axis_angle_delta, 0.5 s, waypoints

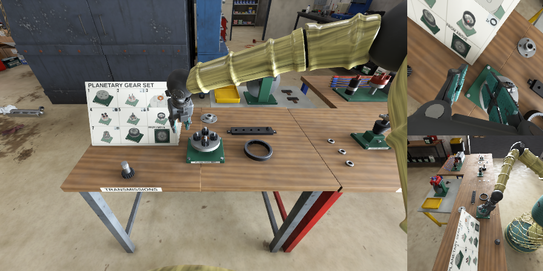R 696 234 1013, 33 20 -92, 55 -83 1, 42. Base. Camera 134 16 1449, 75 16 -64, 20 -98 0

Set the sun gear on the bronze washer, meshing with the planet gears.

position: -13.0 15.4 -1.6; rotation: -0.06 0.12 0.99 13.9
base: 0.0 0.0 0.0
